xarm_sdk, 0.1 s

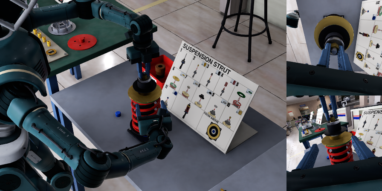R 482 -132 995, 14 99 1, 99 -14 0, 80. L 501 1 1043, 0 1 -100, 99 11 0, 18. Base. Camera 147 -1304 2022, 20 75 -63, 96 -29 -4
right.set_servo_cartesian([482.1, -132.2, 995.2, 25.4, -89.6, -123.3])
right.set_gripper_position(615)
left.set_servo_cartesian([501.4, 0.7, 1043.3, 179.7, -0.7, 96.1])
left.set_gripper_position(140)
base.move(0.0, 0.0, 0.0)

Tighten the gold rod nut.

right.set_servo_cartesian([482.0, -132.3, 995.0, 15.6, -89.4, -113.5])
left.set_servo_cartesian([501.2, -0.2, 1043.3, 180.3, -0.5, 68.9])
left.set_gripper_position(70)
base.move(-0.1, 0.0, 0.0)
